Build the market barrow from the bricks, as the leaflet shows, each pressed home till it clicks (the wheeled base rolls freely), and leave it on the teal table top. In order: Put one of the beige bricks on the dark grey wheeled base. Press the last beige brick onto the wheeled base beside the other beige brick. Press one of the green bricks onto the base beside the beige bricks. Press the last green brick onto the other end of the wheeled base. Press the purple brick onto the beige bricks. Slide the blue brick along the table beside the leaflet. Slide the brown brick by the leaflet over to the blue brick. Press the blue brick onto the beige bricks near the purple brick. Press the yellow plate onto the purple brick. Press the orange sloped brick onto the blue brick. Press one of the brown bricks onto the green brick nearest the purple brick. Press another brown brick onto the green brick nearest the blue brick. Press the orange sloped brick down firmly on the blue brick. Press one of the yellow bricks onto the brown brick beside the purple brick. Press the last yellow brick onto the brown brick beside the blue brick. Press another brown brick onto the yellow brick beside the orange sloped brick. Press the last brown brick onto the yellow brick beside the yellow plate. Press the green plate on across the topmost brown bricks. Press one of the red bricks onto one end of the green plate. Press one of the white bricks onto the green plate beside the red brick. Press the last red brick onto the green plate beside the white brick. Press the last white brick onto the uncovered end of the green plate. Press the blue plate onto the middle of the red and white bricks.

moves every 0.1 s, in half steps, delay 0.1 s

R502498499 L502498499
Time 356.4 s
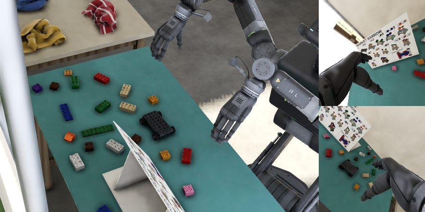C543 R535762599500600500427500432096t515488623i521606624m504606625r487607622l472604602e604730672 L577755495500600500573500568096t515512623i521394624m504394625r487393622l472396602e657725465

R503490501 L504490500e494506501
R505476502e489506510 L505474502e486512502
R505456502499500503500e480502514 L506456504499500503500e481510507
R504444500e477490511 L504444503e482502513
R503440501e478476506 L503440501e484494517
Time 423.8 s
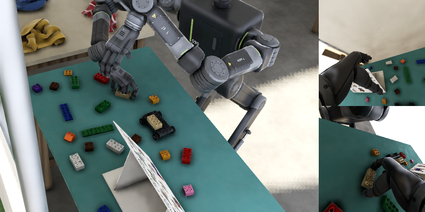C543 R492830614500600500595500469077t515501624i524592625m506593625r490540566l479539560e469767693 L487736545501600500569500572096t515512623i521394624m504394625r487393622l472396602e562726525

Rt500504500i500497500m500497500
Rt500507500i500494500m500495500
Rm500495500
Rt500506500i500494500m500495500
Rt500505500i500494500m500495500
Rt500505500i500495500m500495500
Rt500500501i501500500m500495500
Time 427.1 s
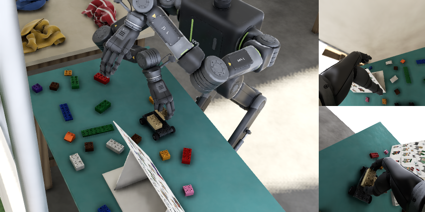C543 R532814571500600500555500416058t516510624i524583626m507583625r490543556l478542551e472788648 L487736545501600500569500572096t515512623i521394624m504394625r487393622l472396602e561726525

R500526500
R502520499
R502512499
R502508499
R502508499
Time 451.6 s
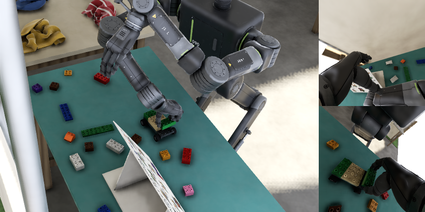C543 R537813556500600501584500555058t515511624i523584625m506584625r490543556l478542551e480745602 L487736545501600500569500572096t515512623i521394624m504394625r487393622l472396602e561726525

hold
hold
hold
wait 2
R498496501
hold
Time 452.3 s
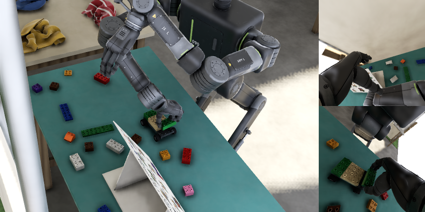C543 R537813556501600500583500556058t515511624i523584625m506584625r490543556l478542551e480745602 L487736545500600500569500572096t515512623i521394624m504394625r487393622l472396602e561726525

hold
hold
R501512502501502502500
R499526503501504502500
R499532503
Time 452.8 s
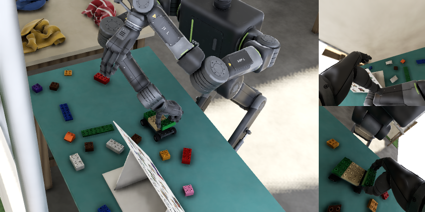C543 R536815556500600500584500555058t515511624i523584625m506584625r490543556l478542551e479746602 L487736545500600500569500572096t515512623i521394624m504394625r487393622l472396602e561726525

R498528501
R501520502
R502512504
R501508502
R501508502
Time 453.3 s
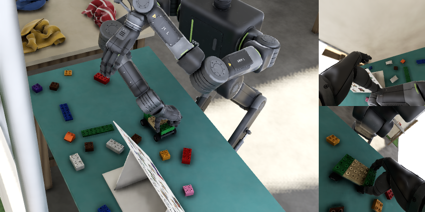C543 R536821556500600500584500554058t515511624i523584625m506584625r490543556l478542551e480750602 L487736545500600500569500572096t515512623i521394624m504394625r487393622l472396602e561726525

R501508502
R501510502
R501510502
R501514502
hold
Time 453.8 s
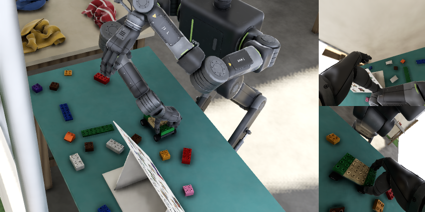C543 R536822556500600500584500554058t515511624i523584625m506584625r490543556l478542551e480751602 L487736545500600500569500572096t515512623i521394624m504394625r487393622l472396602e561726525

hold
R499512503
hold
hold
hold
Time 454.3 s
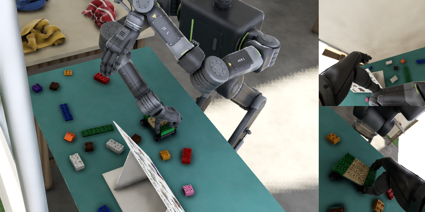C543 R536822556500600500584500554058t515511624i523584625m506584625r490543556l478542551e480751602 L487736545501600500569500572096t515512623i521394624m504394625r487393622l472396602e561726525

R499518503t503537491i499481498m500482497
R499522503t503541489i499479497m500481496e504508498
R497526504m499480495e504510498
R497526504t503541489e504510498
R497526504
hold
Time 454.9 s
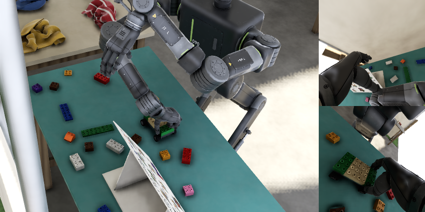C543 R536823556500600500584500554057t515511624i524583625m506584625r490543556l478542551e480751602 L487736545500600500569500572096t515512623i521394624m504394625r487393622l472396602e561726525

hold
hold
R499512503t501522497i499489499m500490498
R501500502t500499500i500499500m500499500
R503500501i500501500m500501500
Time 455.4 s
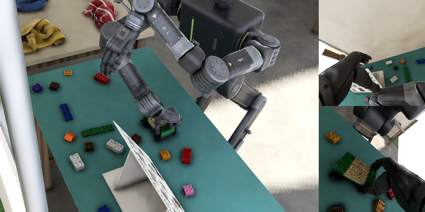C543 R536823556500600500584500554058t515511624i523584625m506584624r490543556l478542551e480751602 L487736545501600500569500572096t515512623i521394624m504394625r487393622l472396602e561727525

R503500501500500500500t500499500i500501500m500501500
R501498502t500499500i500502500m500501500
R502494504t500498500i500502500m500502500
R501480502t500491499i500508500m500509500r500498504l500500502
R497464504500502500500t500504501i500496501m500498501r500497510l501498509
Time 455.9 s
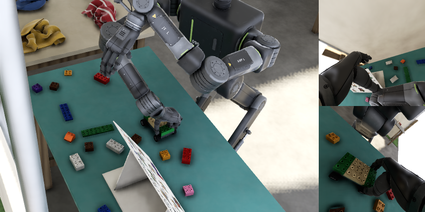C543 R536823556500600500584500554064t515508624i523587625m506586625r490543556l478542551e480751602 L487736545500600500569500572096t515512623i521394624m504394625r487393622l472396602e561726525

R478448510500514500500i500492501m500489501
R455444522500528500500t500512500i500488500e452460552
R425458534500546500500t501503500i500499500m500499500l500500501e433464583
R407478542500556500500t501517498i500492499m500494498r500500498l500500498e427476608
R396494547500564500500t500501500i500497500m500497500r500500501l500499500e432488621
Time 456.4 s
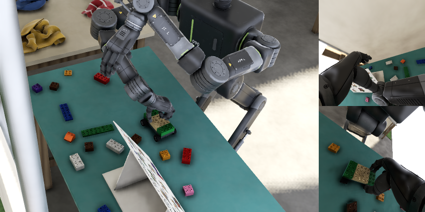C543 R528812560500600500592500539051t515514624i523580626m506580626r490540566l479539560e471744611 L487736545500600500569500572096t515512623i521394624m504394625r487393622l472396602e561726525

R395500546500564500500t500505499i500496499m500495499r500500501e444490624
R396504547500564500500t500496500i500501500m500500501l500500501e457494623
R395506546500564500500e467496625
R395506546500564500500e477496619
R397504545500564500500e487496612
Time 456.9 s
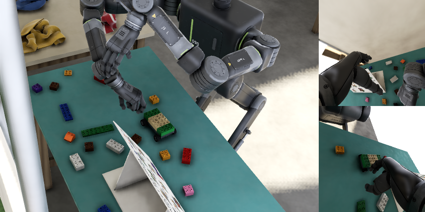C543 R501813571500600500599500484043t515518624i524577625m506577625r490540566l478539560e458741643 L487736545500600500569500572096t515512623i521394624m504394625r487393622l472396602e561726525

R397504545501564502500e496496606
R398506547501564502500e502498601
R398506547500564500500e507498588
R397504545500564500500
R397504545501564502500
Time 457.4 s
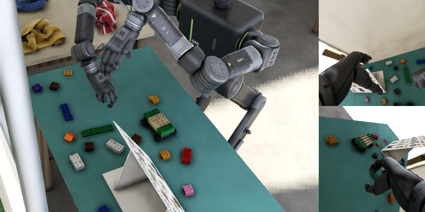C543 R472815584501600500571499430044t515517624i524577625m506577626r490540566l478539560e457740669 L487736545501600500569500572096t515512623i521394624m504394625r487393622l472396602e561726525

R397504545501564502500
R397504545501564502500
R395504546500564500500e515496550
R397506545500562500500e513494536
R397504545501564502500e513496532
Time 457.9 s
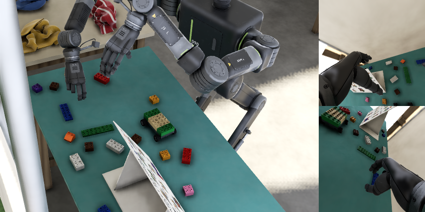C543 R448816594501600500528500404044t515517624i523577625m506577626r490540566l478539560e461740685 L487736545500600500569500572096t515512623i521394624m504394625r487393622l472396602e561727525

R397504545501564502500e509498523
R400506546501564502500e505498515
R397504545501564502500e504494509
R398500542501562502500
R403502542501560502500
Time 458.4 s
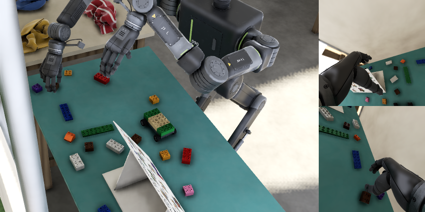C543 R419818607501600500468500405044t515517624i523577625m506577626r490540566l478539560e463739691 L487736545501600500569500572096t515512623i521394624m504394625r487393622l472396602e561727525

R413506540501556502500e496510491
R426502531499546503500e495506489
R445502524501536502500
R470496512501520502500
R491496504
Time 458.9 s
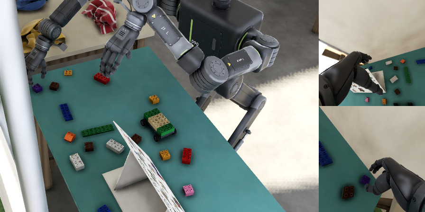C543 R400820615501600500433500426044t515517624i523577625m506577626r490540566l478539560e462740689 L487736545501600500569500572096t515512623i521394624m504394625r487393622l472396602e562727525

hold
hold
R503498501
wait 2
R504512500500502500500
R504528500
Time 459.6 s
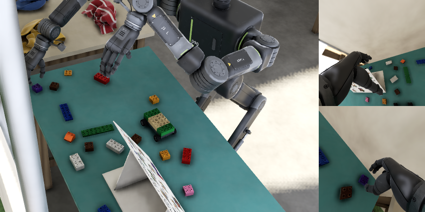C543 R399819616500600500432500427044t515517624i523577625m506577626r490540566l478539560e462739688 L487736545501600500569500572096t515512623i521394624m504394625r487393622l472396602e562727525

R504540500
R504540498
R503532501
R503522501
hold
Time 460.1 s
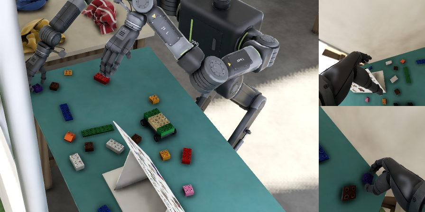C543 R400828616500600500432501427044t515517624i523577625m506577626r490540566l478539560e461742685 L487736545501600500569500572096t515512623i521394624m504394625r487393622l472396602e562727525

R504502498
hold
Rt500505500i500495500m500494499
R503496501
Ri500495500m500495500
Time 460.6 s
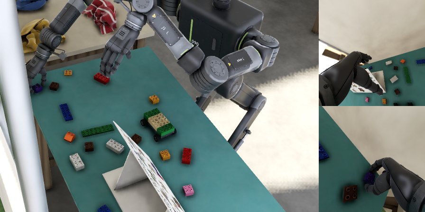C543 R400830616500600500432500427042t515518624i523576625m506575625r490540566l478539560e461743684 L487736545501600500569500572096t515512623i521394624m504394625r487393622l472396602e562727525

Rt500503500i500496500m500496500
Rt500503500i500496500m500496500
Ri500496500m500495500
Rt499503500i500496500m500496500
Rt499499500i500495500m500501500
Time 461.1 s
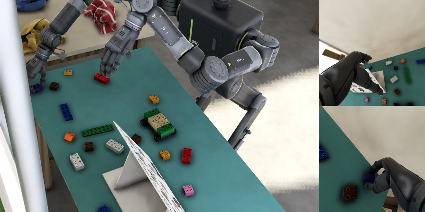C543 R400830616500600500432500427030t516523624i524569625m506568625r490540566l478539560e461743684 L487736545501600500569500572096t515512623i521394624m504394625r487393622l472396602e562727525

Rt500503500i500499500m500498500
Rt501511498i499497499m500495498r500500498l501500498
Rt502520495i499493498m500491497r500500497
Rt502520494i499491497m500491496r500500497l501500497
R506486499t502520494i499490497m499489496r500500497
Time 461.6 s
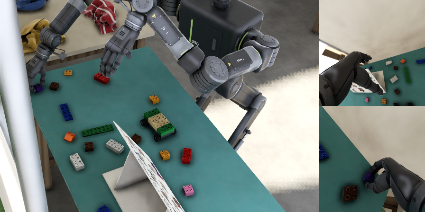C543 R400830616500600500432500427027t515525624i523567625m506567625r490540564l479539558e461743684 L487736545501600500569500572096t515512623i521394624m504394625r487393622l472396602e562727525

R510466497t502519495m499489496r500500497l501500497
R531452490500502500500r500500497e512488530
R566448475500504500500r500500497l500500498
R595458468501504502500r500501497l500500498
R610468461501504502500
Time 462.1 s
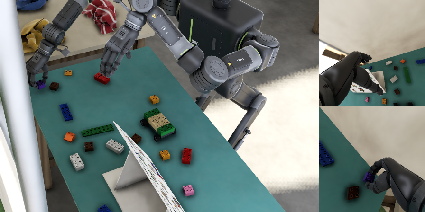C543 R405823614500600500431500428026t516525624i523566625m506566625r490540560l479539554e463741689 L487736545501600500569500572096t515512623i521394624m504394625r487393622l472396602e562726525

R612478460500506500500t501520495r500501498l500501498
R611484458499506498500
R612488460499506498500
R612488460500506500500r499501499l500501499e492498484
R612488460500506500500e487494468
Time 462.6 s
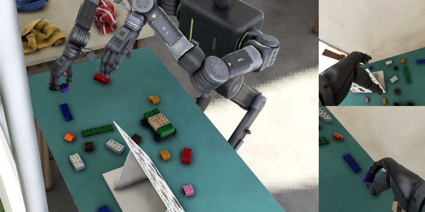C543 R432818604500600500427500431026t516525624i523566625m506566625r490541557l479540552e464741693 L487736545501600500569499572096t515512623i521394624m504394625r487393622l472396602e562727525

R613486457500504500500
R613488459499504498500m500490497r500502499l500501499
R613490459501506497500
R612490460502506499500
R612488460500504500500e480504412
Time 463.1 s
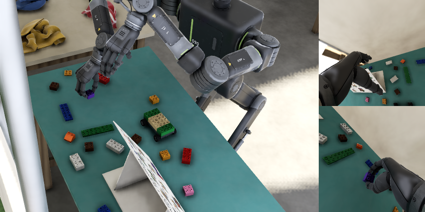C543 R460815593500600500424500435026t516525624i523566625m506566625r490543556l478542551e460741682 L487736545501600500569500572096t515512623i521394624m504394625r487393622l472396602e562726525

R612486460500504500500e484502397
R613488459500506500500e487504384
R612488460e498510375
R612488460502506499500e508514368
R613488459e522506356
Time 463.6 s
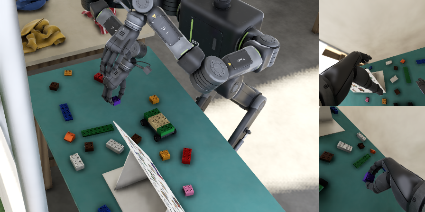C543 R484813584500600500421499438026t516525624i523566625m506566626r490543556l478542550e457742656 L487736545501600500569499572096t515512623i521394624m504394625r487393622l472396602e561726525

R612490460500506500500e535506355
R612488460500506500500e548510359
R612488462e559514368
R610488461500504500500e573490370
R604490463500504500500e580476380
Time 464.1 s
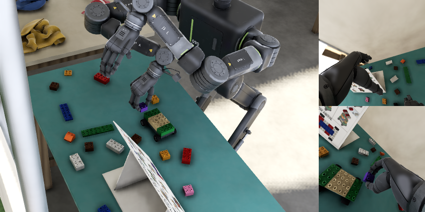C543 R512810574500600500419500442026t516525624i523566625m506566626r490543556l478542550e466745621 L487736545501600500569499572096t515512623i521394624m504394625r487393622l472396602e561726525

R589490468500504500500e573484407
R573492476500504500500
R548494484
R523496493
hold
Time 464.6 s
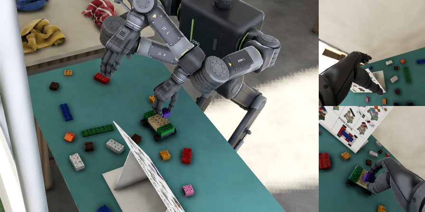C543 R535808566499600500416500445026t516525624i523566625m506566626r490543556l478542550e483743599 L487736545500600500569500572096t515512623i521394624m504394625r487393622l472396602e561726525

hold
hold
R498514501500498500500
R497530499
R497536499500498500500
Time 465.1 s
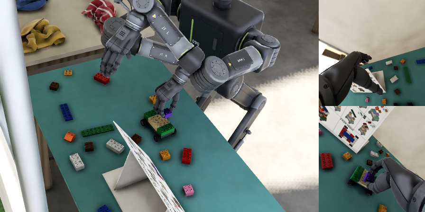C543 R535809565500600500417500445026t516525624i523566625m506566626r490543556l478542550e483744598 L487736545500600500569500572096t515512623i521394624m504394625r487393622l472396602e561726525

R500530500
R501520502
R501514502
R501510502
R500510500
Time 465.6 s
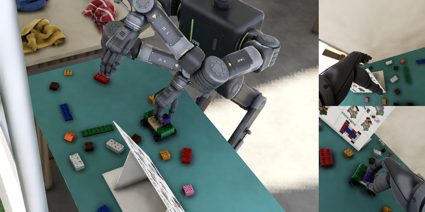C543 R535816565500600500417500444026t516525624i523566625m506566626r490543556l478542550e483748599 L487736545501600500569500572096t515512623i521394624m504394625r487393622l472396602e561726525

R501512502
R501514502
hold
Re501498497
R500508504
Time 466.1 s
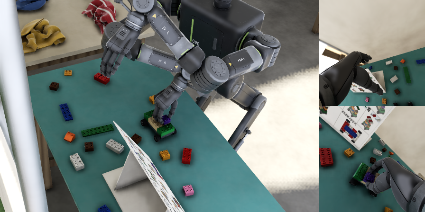C543 R535818565500600500417500444026t515525624i523566625m506566625r490543556l478542550e483749599 L487736545500600500569500572096t515512623i521394624m504394625r487393622l472396602e561726525

hold
hold
hold
hold
hold
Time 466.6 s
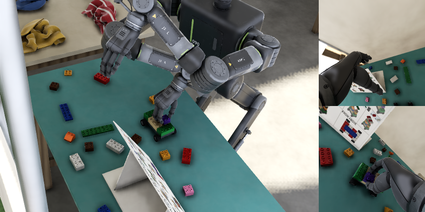C543 R535818565500600500417500444026t515525624i523566625m506566625r490543556l478542550e483748598 L487736545501600500569500572096t515512623i521394624m504394625r487393622l472396602e561726525

R502514504t502528490i499487496m499486494
R502518504t503530489i499486496m499485494
Rt503531489i498486496
Rt502523493i498489497m500489496
R501506502t500508499i499496499m500496499
